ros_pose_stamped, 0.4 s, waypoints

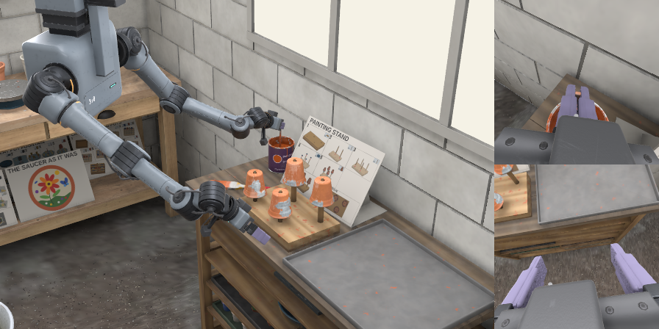R 734 -298 1177, 38 52 -76, 80 -59 0, 94. L 502 666 1040, 20 84 -50, 97 -23 -1, 6. Base. Camera 1303 -1848 2300, -31 82 -48, 94 35 -1
right_pose: {position: {x: 0.7343, y: -0.2977, z: 1.1770}, orientation: {x: -0.838, y: -0.423, z: -0.307, w: 0.154}}
right_gripper: {position: 0.0940}
left_pose: {position: {x: 0.5015, y: 0.6658, z: 1.0397}, orientation: {x: -0.680, y: -0.537, z: -0.390, w: 0.312}}
left_gripper: {position: 0.0064}
base: {forward: 0.0000, left: 0.0000, turn_left: 0.000}

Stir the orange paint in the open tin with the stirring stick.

right_pose: {position: {x: 0.7345, y: -0.2976, z: 1.1773}, orientation: {x: -0.838, y: -0.423, z: -0.307, w: 0.154}}
left_pose: {position: {x: 0.4940, y: 0.6225, z: 1.0398}, orientation: {x: -0.680, y: -0.537, z: -0.389, w: 0.313}}
left_gripper: {position: 0.0000}
base: {forward: 0.0001, left: -0.0001, turn_left: 0.000}
